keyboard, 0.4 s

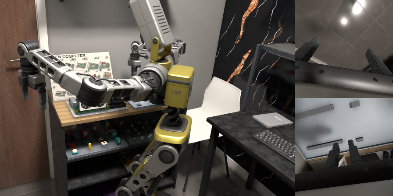R -46 661 1818, 0 100 0, 45 0 -89, 22. L -406 491 975, 0 100 0, 79 0 -62, 110. Base. Camera 798, 3 41 91, 100 -7 0

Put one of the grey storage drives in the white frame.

R> d56 f7 w79 x3
